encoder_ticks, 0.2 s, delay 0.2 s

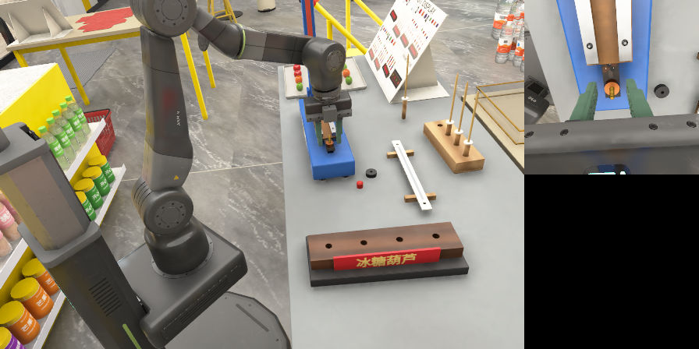R joints 14 25 88 0 67 -60, 478 -172 90, 0 0 -100, 72 -70 0, 37. Torso joints 328. Base. Camera -206 -726 664, 50 63 -60, 70 -70 -15
2208,2329,3052,2048,2811,1365,37,328,0,0,2048

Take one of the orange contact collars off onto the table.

2210,2333,3057,2049,2801,1362,37,328,0,0,2048
